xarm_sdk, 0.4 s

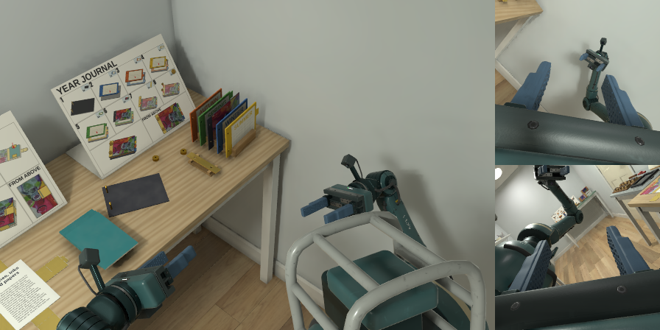R 373 -168 235, -9 99 11, 87 14 -47, 67. L 329 184 367, 47 -84 -25, -62 -52 59, 62. Base. Camera -183 335 1071, 63 -37 -68, -50 -87 0
right.set_servo_cartesian([372.5, -167.5, 234.6, -76.4, -61.1, -6.5])
right.set_gripper_position(515)
left.set_servo_cartesian([328.9, 183.9, 367.1, 113.2, -50.3, 11.0])
left.set_gripper_position(476)
base.move(0.0, 0.0, 0.0)

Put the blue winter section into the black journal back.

right.set_servo_cartesian([410.7, -108.6, 213.6, -67.4, -50.7, -8.2])
right.set_gripper_position(347)
left.set_servo_cartesian([391.4, 141.2, 378.3, 111.8, -42.7, 29.3])
left.set_gripper_position(285)
